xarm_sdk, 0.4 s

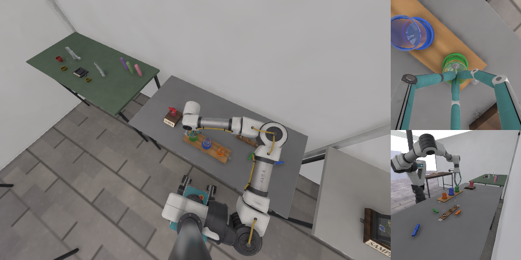R 475 155 97, 0 0 -100, 0 100 0, 3, tips 0 -7 200, 7 4 200, -8 4 200. Base. Camera 135 17 945, 40 14 -91, 33 -95 0
arm.set_servo_cartesian([474.8, 154.9, 97.2, -180.0, 0.0, 179.9])
arm.set_gripper_position(16)
arm.move_thumb(0.0, -7.2, 199.7)
arm.move_index(6.9, 4.5, 199.8)
arm.move_middle(-7.9, 3.7, 199.8)
base.move(0.0, 0.0, 0.0)

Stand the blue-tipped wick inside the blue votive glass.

arm.set_servo_cartesian([475.0, 154.8, 97.3, -180.0, 0.0, 179.9])
arm.set_gripper_position(81)
arm.move_thumb(0.0, -15.0, 199.8)
arm.move_index(11.9, 7.5, 199.8)
arm.move_middle(-12.9, 6.8, 199.8)
base.move(0.0, 0.1, 0.0)
